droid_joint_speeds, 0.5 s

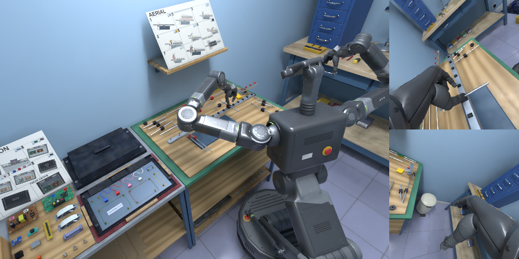R joints 158 80 -90 121 97 -104 45, 359 -358 1125, 10 -1 -99, 99 -10 10, 96, tips 15 -12 123, 21 106 124, 4 106 125, -13 107 122, -28 104 102. L joints 120 61 -90 111 114 -67 -16, 459 181 971, 0 0 -100, -41 91 0, 11, tips 15 -28 124, 16 -65 125, 6 -44 72, -10 -41 64, -22 -40 57. Torso joints 169. Base. Camera -572 654 1739, 73 -17 -66, -28 -96 -6

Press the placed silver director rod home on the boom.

[0.00, 0.00, 0.00, 0.00, 0.00, 0.00, 0.00, 0.00, 0.000, 0.000, 0.000, 0.000, 0.000, 0.000, 0.000, 0.000, 0.000, 0.000, 0.000, 0.000, 0.000, 0.000, 0.000, -0.07, 0.01, 0.00, 0.02, -0.05, 0.05, 0.00, 0.88, 0.000, 0.000, 0.000, 0.000, -0.001, 0.002, 0.001, 0.001, 0.005, 0.000, 0.001, 0.002, 0.000, 0.000, 0.000, -0.001, 0.000, 0.000, 0.000]
